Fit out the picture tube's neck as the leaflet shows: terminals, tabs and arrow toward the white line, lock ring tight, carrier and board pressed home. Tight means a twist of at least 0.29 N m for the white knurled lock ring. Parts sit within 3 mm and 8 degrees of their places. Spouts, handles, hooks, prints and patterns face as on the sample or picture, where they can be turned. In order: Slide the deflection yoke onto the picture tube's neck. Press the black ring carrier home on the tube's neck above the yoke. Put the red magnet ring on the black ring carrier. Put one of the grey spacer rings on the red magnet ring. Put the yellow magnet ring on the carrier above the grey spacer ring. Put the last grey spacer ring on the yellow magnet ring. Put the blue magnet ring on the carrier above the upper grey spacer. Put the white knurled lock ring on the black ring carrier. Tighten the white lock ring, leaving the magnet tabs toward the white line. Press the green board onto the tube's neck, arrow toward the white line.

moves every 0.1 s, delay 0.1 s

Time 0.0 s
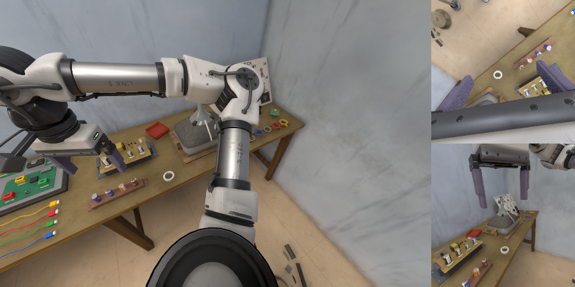C546 R429577307500600499400500496110e514538332 E497547

hold
R500497500
R500490500e500491500
R500482500e500482500
R500475500e500476500
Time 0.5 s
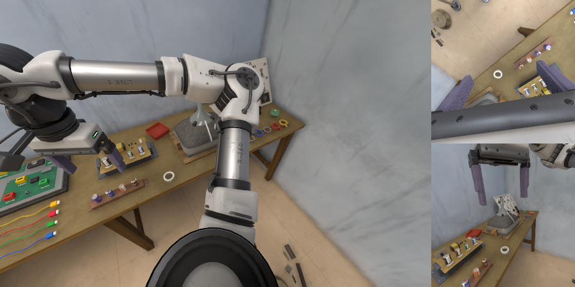C547 R429576307500600499400499496110e514538332 E497547

R500474500e500476500
R500476500e500476500
R500483500e500479501
R500491500e501488501
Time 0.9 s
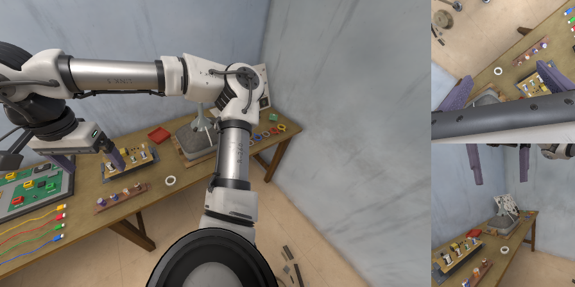C546 R429576307500600499400500496110e514538332 E497547

R500498500
hold
hold
hold
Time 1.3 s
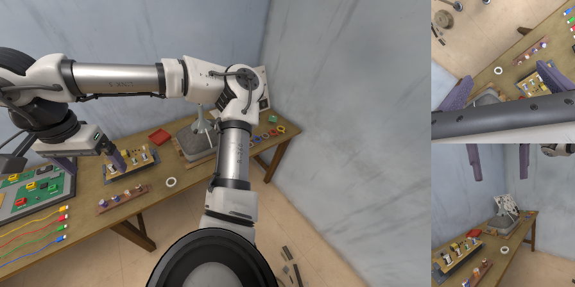C546 R429577307500600499400500496110e514538333 E497547

hold
B502501498
B507503492
B515507481
B525511469
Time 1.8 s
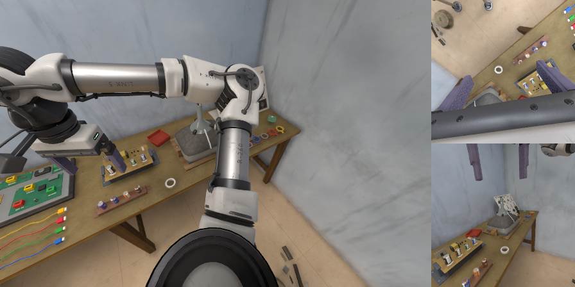C546 R429577307500600499400500496110e514538333 E497547

B535514458
B543517449
B550519441
B556522433
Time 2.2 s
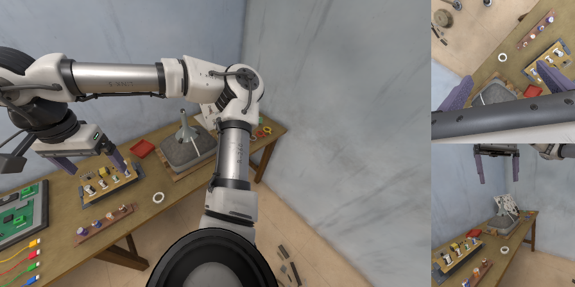C546 R429577307500600499400500496110e514538333 E497547

B562523427
B566525422
B568525419
B569525416
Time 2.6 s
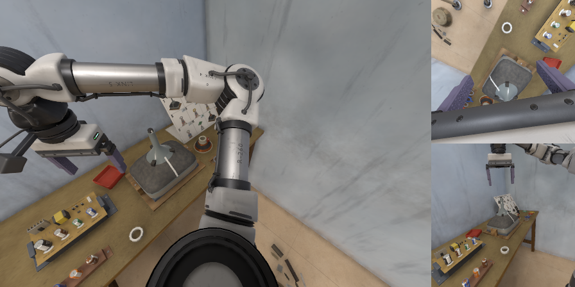C546 R429577307500600499400500496110e514538333 E497547

B570525416
B569525418
B566525422
B562523426
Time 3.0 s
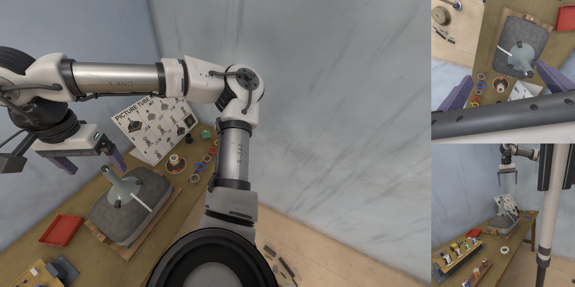C547 R429577307500600499400500496110e515538332 E497547

B557521432
B551519439
B543517448
B535515457
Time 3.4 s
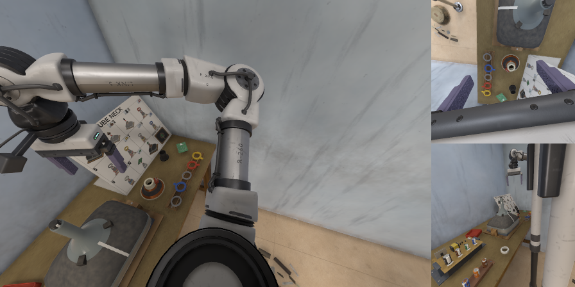C547 R429577307500600499400500496110e514538332 E497547

B527512467
B518508478
B508503490
hold
